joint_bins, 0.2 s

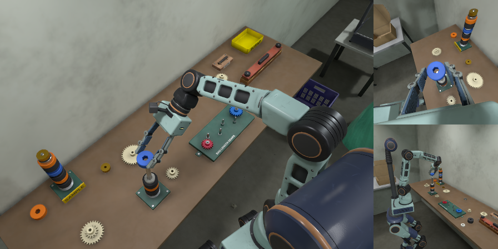R joints 35 6 47 107 42 69 -99, 408 251 295, -5 68 -73, 100 8 0, 54. Torso joints 261. Base. Camera -35 397 1071, 49 -33 -80, -55 -84 1

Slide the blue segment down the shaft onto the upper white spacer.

127 131 128 134 128 121 123 82 128 128 128 128
